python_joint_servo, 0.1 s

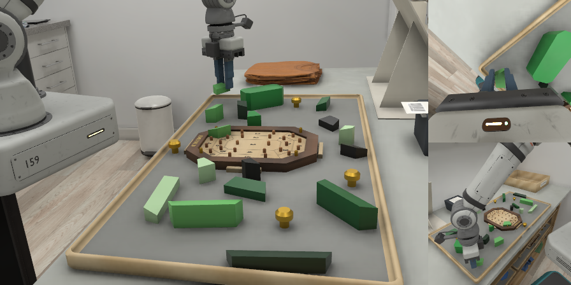R joints -70 39 101 0 40 -3, 248 514 63, 1 1 -100, 96 -29 0, 21. Torso joints 505. Camera 832 -497 340, -50 79 -35, 86 51 -7
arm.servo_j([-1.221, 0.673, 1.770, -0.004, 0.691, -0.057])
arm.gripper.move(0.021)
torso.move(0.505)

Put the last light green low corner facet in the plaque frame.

arm.servo_j([-1.159, 0.605, 1.802, -0.005, 0.730, -0.257])
arm.gripper.move(0.000)
